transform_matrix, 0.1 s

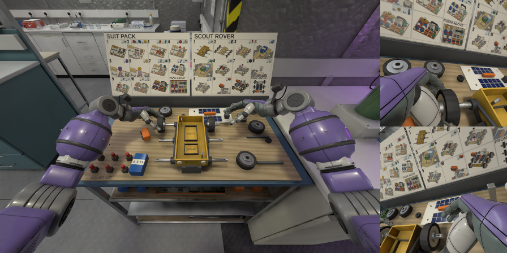R 591 -161 956, -13 82 -55, 97 -2 -25, 77, tips 15 1 124, 24 92 125, 6 93 125, -10 40 66. L 604 133 901, -16 -73 -66, -97 -1 25, 63, tips 16 -8 124, 24 -87 125, 6 -86 125, -10 -44 55. Base. Head 0 45. Camera 166 0 1322, 71 0 -70, 0 -100 0
right matrix: 0.218 0.967 -0.129 0.591 0.569 -0.018 0.822 -0.161 0.793 -0.253 -0.554 0.956; gripper: 0.077; thumb: 0.015 0.001 0.124; index: 0.024 0.092 0.125; middle: 0.006 0.093 0.125; ring: -0.010 0.040 0.066
left matrix: 0.191 -0.968 -0.164 0.604 -0.684 -0.011 -0.729 0.133 0.704 0.251 -0.664 0.901; gripper: 0.063; thumb: 0.016 -0.008 0.124; index: 0.024 -0.087 0.125; middle: 0.006 -0.086 0.125; ring: -0.010 -0.044 0.055
base: 0.000 0.000 0.000
head: 0.001 0.781

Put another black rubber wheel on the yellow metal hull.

right index: 0.024 0.093 0.125
left matrix: 0.191 -0.968 -0.164 0.604 -0.684 -0.011 -0.729 0.127 0.704 0.252 -0.664 0.902; gripper: 0.049; thumb: 0.017 -0.023 0.123; index: 0.023 -0.079 0.125; middle: 0.006 -0.079 0.124; ring: -0.010 -0.043 0.056
